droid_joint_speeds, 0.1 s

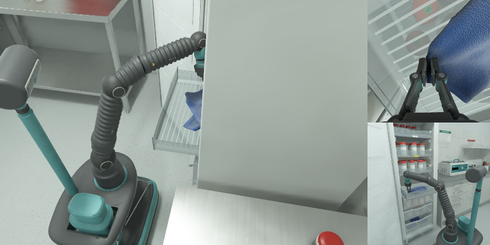R joints 53 14 68 -15 91 60, 339 -468 869, -12 -26 -96, -91 41 0, 7. Torso joints 140. Camera -623 -534 1659, 67 13 -73, 19 -98 0

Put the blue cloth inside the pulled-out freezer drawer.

[0.00, 0.00, 0.00, 0.00, 0.00, 0.00, 0.56, 0.000]
